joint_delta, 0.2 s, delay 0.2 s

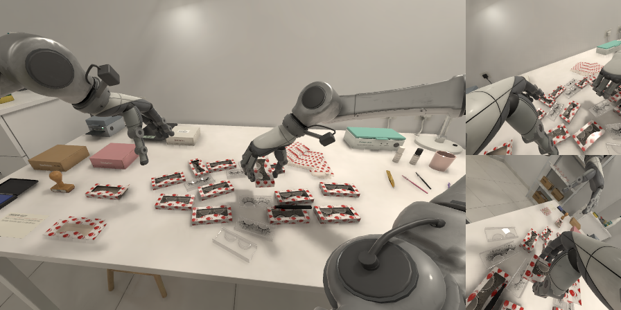R joints 56 125 -68 122 -41 43 120, 410 -401 863, 9 -7 -99, 59 81 0, 48, tips 13 18 134, 25 81 135, 6 82 135, -11 82 131. L joints 94 29 -53 81 -90 68 -145, 554 -177 976, -21 -27 -94, -72 70 -4, 104, tips 9 10 133, 25 -112 135, 6 -113 135, -11 -113 131. Torso joints 467. Camera 124 -59 1190, 67 -54 -51, -63 -78 0

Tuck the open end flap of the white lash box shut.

R528383569499503629409485t501508499i499496500m500497500r500498500 L423437516539528428408500
